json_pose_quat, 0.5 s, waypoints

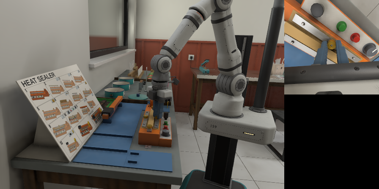R 378 -258 878, 1 -1 -100, 45 89 0, 17. Base. Camera 1154 49 1201, -86 -43 -27, -45 89 3
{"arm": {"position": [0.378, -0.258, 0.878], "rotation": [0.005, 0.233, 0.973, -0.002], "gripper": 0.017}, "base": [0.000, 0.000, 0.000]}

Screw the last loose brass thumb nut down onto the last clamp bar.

{"arm": {"position": [0.377, -0.258, 0.879], "rotation": [0.003, 0.718, 0.696, 0.002], "gripper": 0.000}}
